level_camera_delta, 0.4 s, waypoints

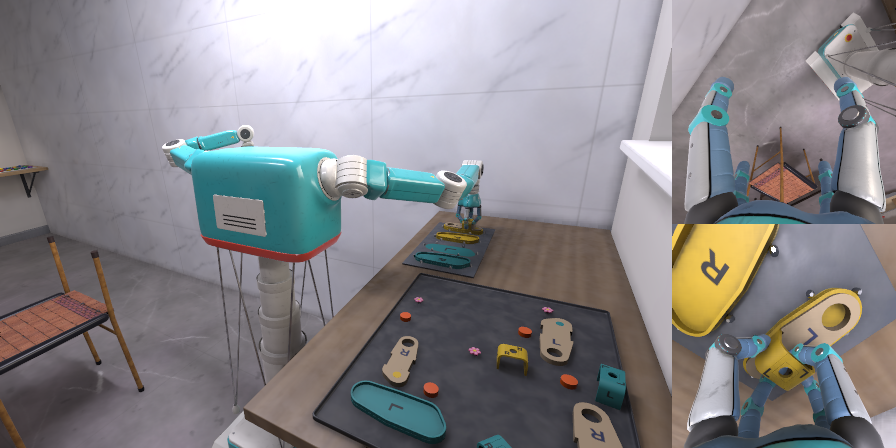R 492 472 1287, 0 100 -1, 51 0 86, 45, tips 0 -27 122, 5 0 113, 0 31 122, -5 0 113. L -389 321 1536, 0 100 0, 87 0 -49, 126, tips 0 73 123, 73 0 123, 0 -73 123, -73 0 123. Base. Camera 509, -2 33 94, 100 5 0

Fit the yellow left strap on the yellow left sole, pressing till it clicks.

R500516498500500500485t500534479i484501487m499453468r515500488 L500499500 B500500500
